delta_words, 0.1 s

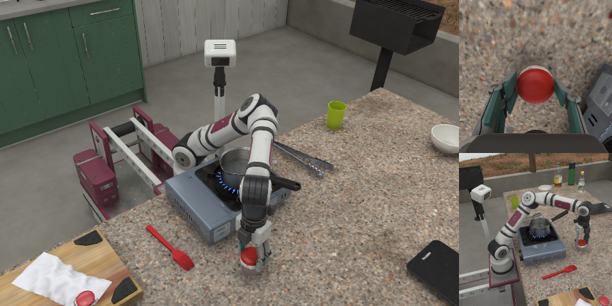R 75 905 688, 1 100 0, -75 1 66, 61. Camera 1719, 1 62 78, 100 -2 0

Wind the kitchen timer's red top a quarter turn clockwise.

R right 0 tipaway 0 open 22
